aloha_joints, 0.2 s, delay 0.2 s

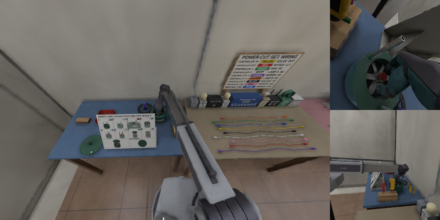R joints -30 81 317 26 -101 -146, 648 424 86, 13 16 -98, -99 13 -11, 21, tips 15 19 122, 15 76 123, 6 36 86, -9 31 78, -18 32 70. Torso joints 717. Base. Camera 29 192 893, 62 17 -77, 27 -96 0
[-0.520, 1.420, 0.317, 0.446, -1.765, -2.554, 0.23, 0.015, 0.019, 0.122, 0.015, 0.076, 0.123, 0.006, 0.036, 0.086, -0.009, 0.031, 0.078, -0.018, 0.032, 0.070, 0.717, 0.000, 0.000, 0.000]

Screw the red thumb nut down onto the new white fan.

[-0.530, 1.421, 0.326, 0.407, -1.815, -2.635, 0.12, 0.015, 0.028, 0.122, 0.016, 0.070, 0.123, 0.006, 0.036, 0.086, -0.008, 0.032, 0.078, -0.018, 0.033, 0.071, 0.717, 0.000, 0.000, 0.000]
